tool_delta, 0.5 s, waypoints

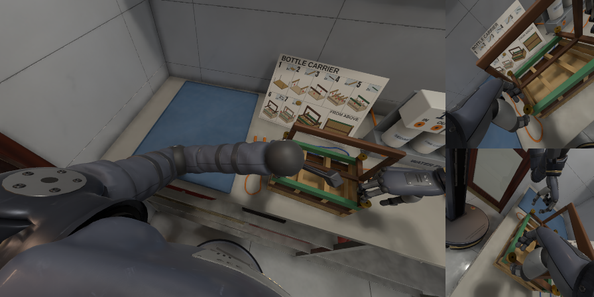R 425 476 158, 0 100 0, -95 0 31, 36, tips 15 21 124, 24 72 125, 6 72 125, -10 40 66, -22 39 60. L 180 475 258, 0 100 0, -48 0 -88, 36, tips 15 -21 124, 24 -73 126, 6 -72 125, -10 -40 66, -22 -39 59. Base. Head 25 55. Camera 643, 0 82 57, 100 0 0

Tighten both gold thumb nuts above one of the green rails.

R498500520500500500496t500501500i500499500m500498500r500500501l500500499 L499500519500500500496t499498500i500502500m500501500r500500501l500500501 B500500500 E501499
